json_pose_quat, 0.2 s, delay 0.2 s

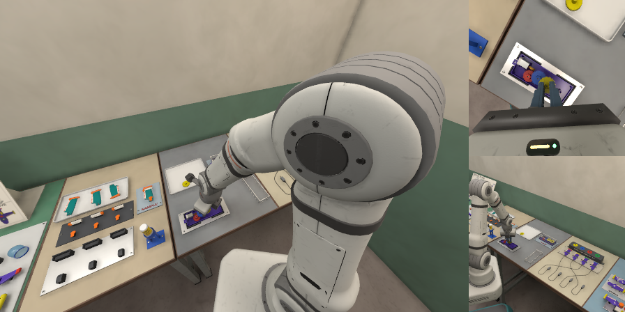R 289 304 854, 9 23 -97, 93 -36 1, 10. Base. Camera 5 159 1442, 71 8 -70, 11 -99 0
{"arm": {"position": [0.289, 0.304, 0.854], "rotation": [0.068, -0.818, -0.562, -0.105], "gripper": 0.010}, "base": [0.000, 0.000, 0.000]}

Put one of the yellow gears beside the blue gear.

{"arm": {"position": [0.289, 0.303, 0.845], "gripper": 0.000}}
